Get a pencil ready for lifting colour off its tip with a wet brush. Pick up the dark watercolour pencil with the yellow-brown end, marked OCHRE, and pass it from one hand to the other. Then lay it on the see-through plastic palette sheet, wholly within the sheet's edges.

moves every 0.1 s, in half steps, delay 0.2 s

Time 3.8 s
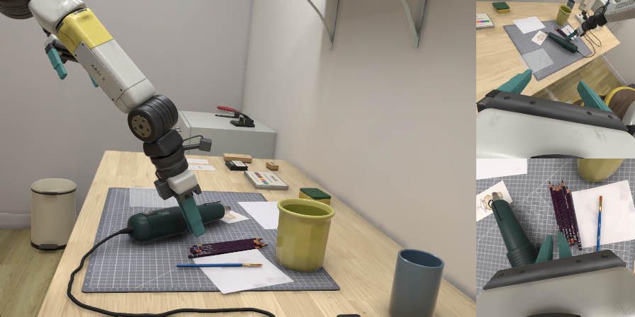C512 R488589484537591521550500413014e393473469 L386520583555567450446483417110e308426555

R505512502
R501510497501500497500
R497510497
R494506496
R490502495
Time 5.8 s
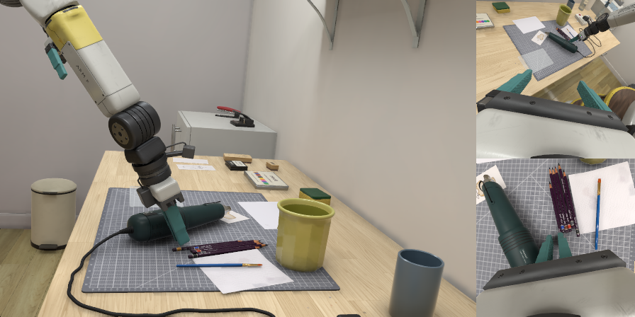C512 R479591477537591521549500413023e392466463 L386520583555567450446483417110e308426555

R500498483
R500500487
hold
hold
R499508496
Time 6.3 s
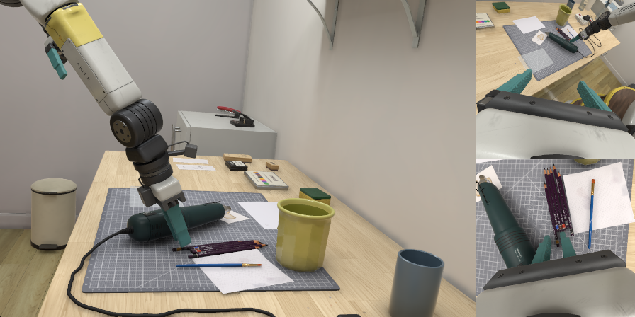C512 R479591475536591520549500413024e392466462 L386520583555567450446483417110e308426555

R498518494
R499518496
R499512498
R497506499
R497500499
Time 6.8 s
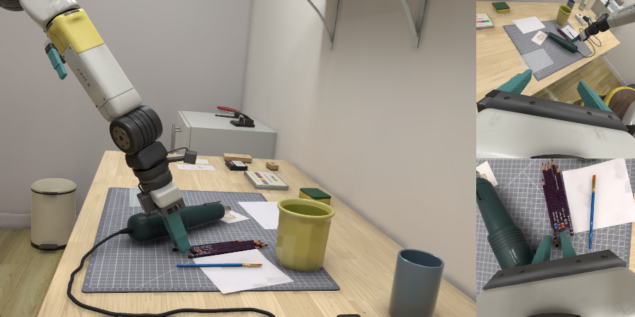C512 R479595474536591520549500413024e393469461 L386520583555567450446483417110e308426555

hold
R499498498500500500476
hold
hold
hold
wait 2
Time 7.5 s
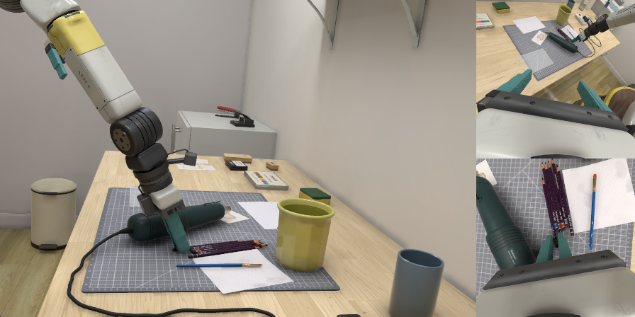C512 R479595474536591520549500413007e393469461 L386520583555567450446483417110e308426555

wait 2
R497490499 L504502494502502499497
R497482499 L513506489504504499489
R497480499 L525510481508508497500
R498480501499496498500 L538516474511510496479
R497466503498484494500 L548520468514512497500
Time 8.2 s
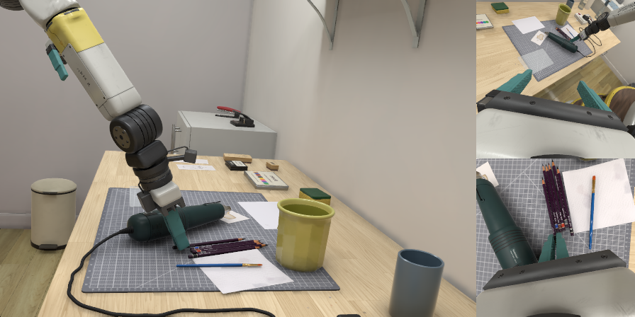C512 R479592474536591520549500413007e392467462 L388521582555567451444485418110e309426555

R494452508497474492500 L553522464516514497487
R490448514497468491500 L553524464518516496500
R488452521497466491500 L554526462515516495489
R486454526497466491500 L554526462515516495500
R482458532497466491500 L555524464518514496490
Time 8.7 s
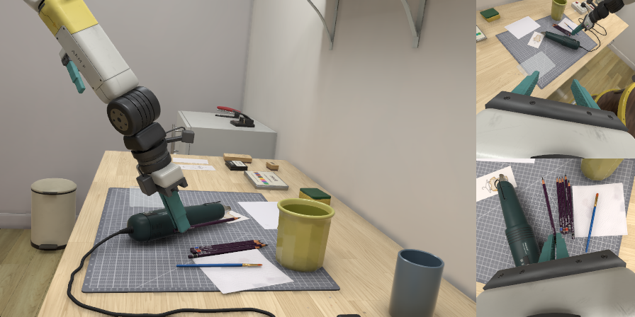C512 R477580478537589526568493427007e389458456 L404529572550573453432499427067e316428556

R481464536496466489500 L553524464518514496500
R478468540497466491500 L553526462515516495489
R477472542497468491500 L553528462515516495500
R475476543497468491500 L553528462517514494490
R475480543497466491500 L552528461517514494500
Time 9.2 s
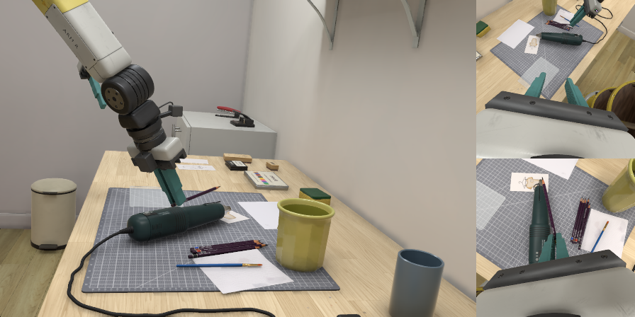C512 R473571488536587534586484451007e384451452 L418536563546577456423512438046e326431556

R474482545497466491500 L550528461516516497494
R474484547497466491500 L550530461516516497500
R472486548497468491500 L548532462517514494500
R472488546497466491500 L547532460517514494500
R472490546497466491500 L545532459516516497500
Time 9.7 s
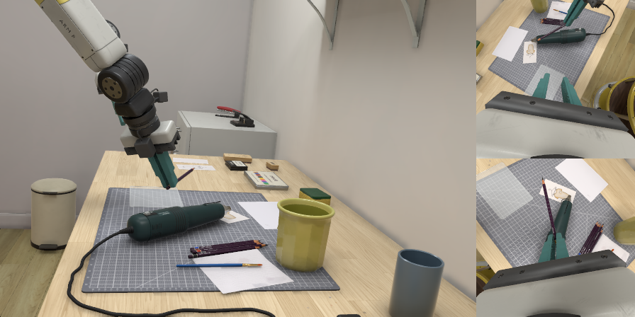C512 R466567500532585541595474481007e382449451 L433544553544582462415523453030e338436554

R472494546497468491500 L545536459516516497500
R472494548497468491500 L540536458515514495500
R475494543497470491500 L532530463513512495500
R478496535497474492500 L522526471511510496500
R483498525498482494500 L512518481508506497500
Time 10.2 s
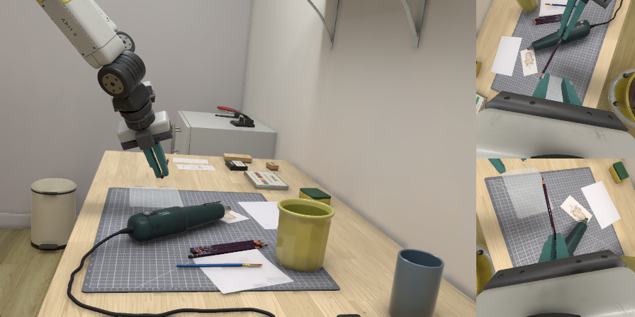C512 R458565515525584548592464515007e382449452 L446555541541585469410533471030e350442549

R490498514499490496500 L507508489504504499500
R496498506499496498500
R498498501 L499500496
hold
hold
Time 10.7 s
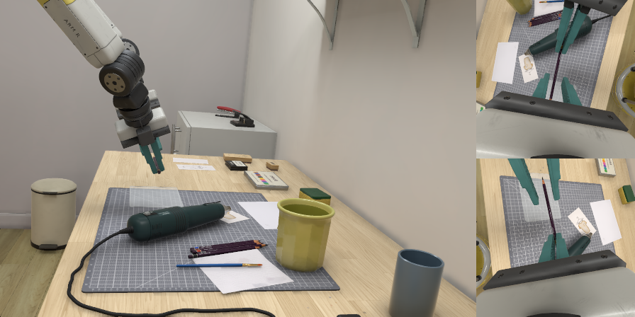C512 R456565519523584549589462524007e382449453 L449558538541586470409535476030e352444548

hold
hold
hold
L496498499
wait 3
L506514494502500499494
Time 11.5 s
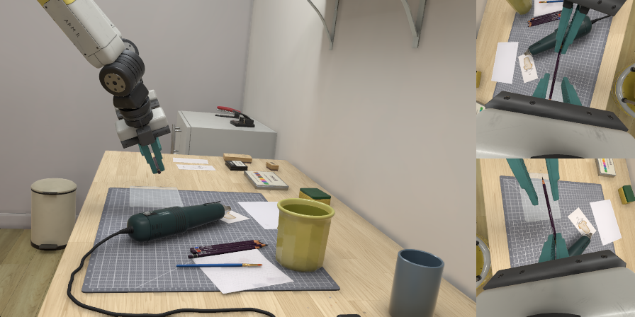C512 R456565519523584549589462524007e382449453 L448558538541586470410535476030e352443548

L515528488
L515528488
L508518493
L502508495
hold
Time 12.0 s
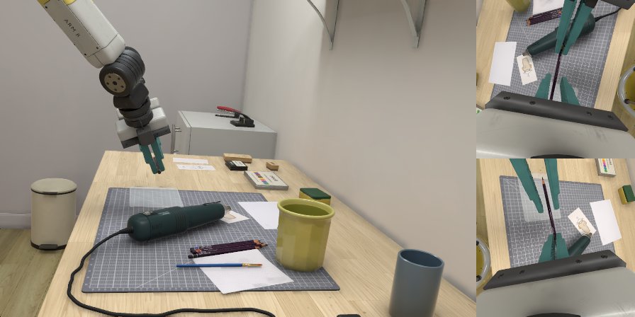C512 R456565519523584549589462524007e382449453 L451564536541586471410535476024e356447548

hold
L497498499500498500476
hold
hold
hold
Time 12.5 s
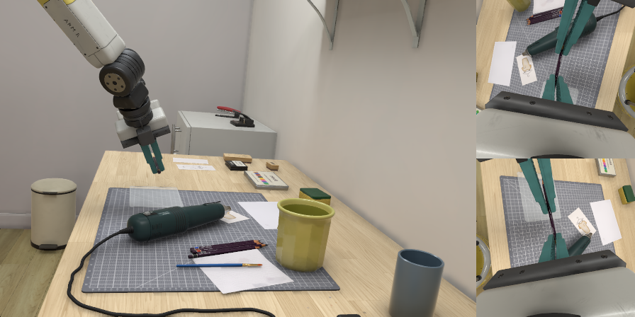C512 R456565519523584549589462524007e382449453 L452564536542586471410535475007e357447548

hold
hold
R497498499500500500534
hold
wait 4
R498494494 L497498503
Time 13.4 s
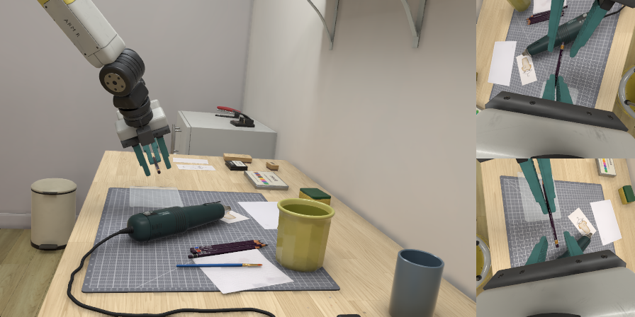C512 R456565519523584549589462524041e382449453 L451564536542586471410535475007e357447548

R494486489 L498498511
R491474474500506500500 L495500523498496501500
R488464453500518500500 L492504539496490506500
R486460437500526500500 L491510552493484511500
R486468429500528500500 L489518559492478513500
R487476426500530500500 L490526561492474513500
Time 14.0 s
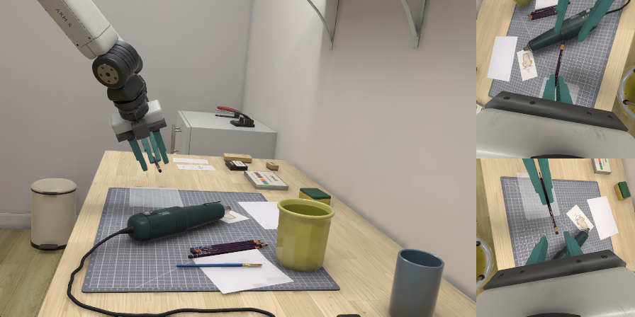C512 R454557509529584546591462513041e375441448 L450566544540587471410530468007e357449550

R488480424500530500500 L488534557492474513500
R490484429500528500500 L488542551492474513500
R491490439498522501500 L491550546493474515500
R493494456498516501500 L492558537491474516500
R495496474500510500500 L494562525490474514500
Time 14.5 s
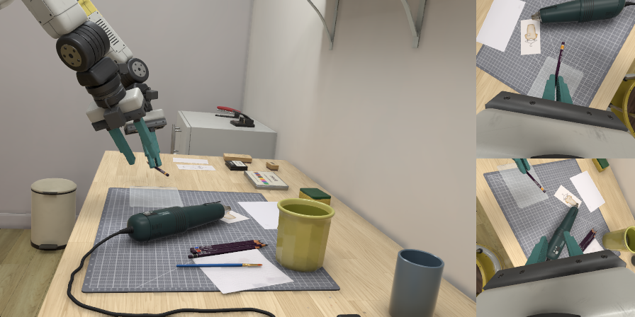C512 R451553491539584538592462490041e366433441 L448575559535590473417516446007e362457554

R497498484500506500500 L493558517494476513500
L495548510495480510500
L497534503496488506500
L498522501499494503500
L498512501
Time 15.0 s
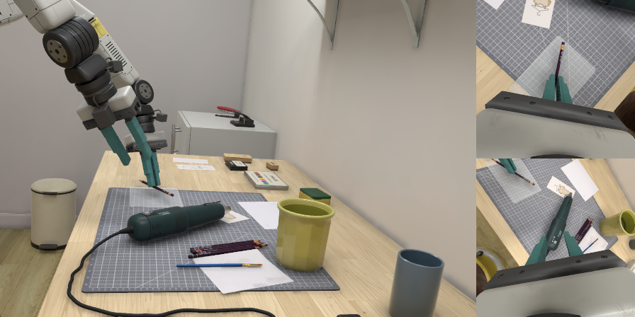C512 R451552486541584534591462484041e364431440 L447591564529592473430501429007e369468555

L497508499
L497504499500500500500
L499500498
hold
hold
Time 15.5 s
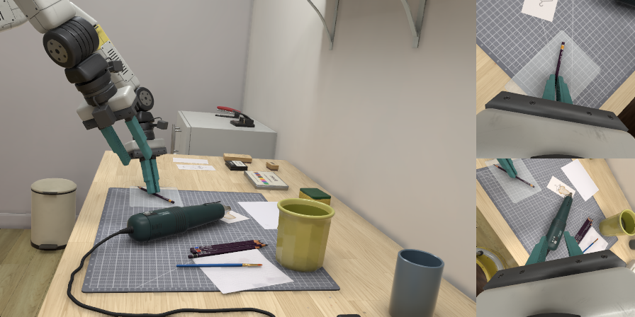C512 R451552486541584534591462484041e364431441 L447594564529592473431501428007e370469556

hold
L497496499500500500516
L497494499500500500517
L496482501
L491466505500500500530
L487440511
L482416515500500500515
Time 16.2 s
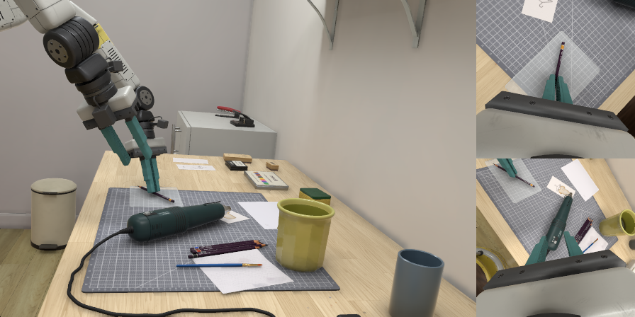C512 R451552486541584534591462484041e364431441 L446590565529592473431501428032e368467555

L482412515
L483422512500500500503
L486444507
L492466503
L496484501
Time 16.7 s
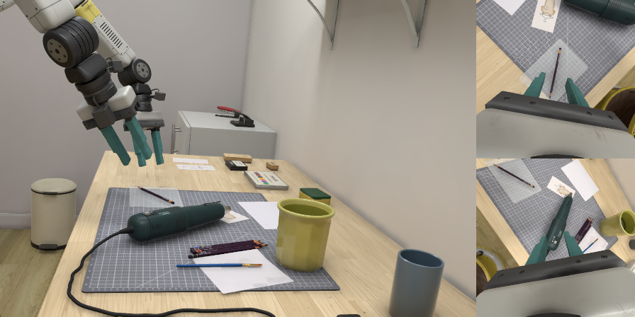C512 R451552486541584534591462484041e364431441 L442571569530592473431501428050e360454552

L498494501
hold
hold
hold
hold
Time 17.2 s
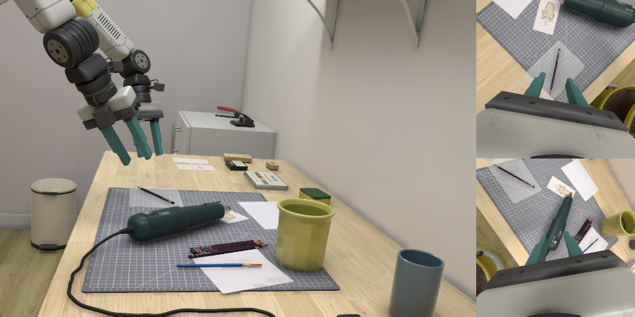C512 R451552486541584534591462484041e364431441 L442568569529592473431501428050e359453552

hold
hold
hold
hold
hold
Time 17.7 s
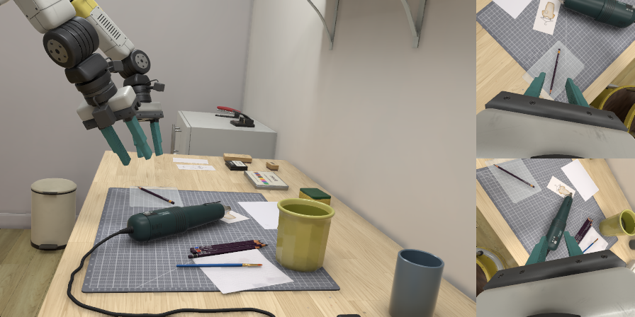C512 R451552486541584534591462484041e364431441 L442568569529592473431501428050e359453552

done
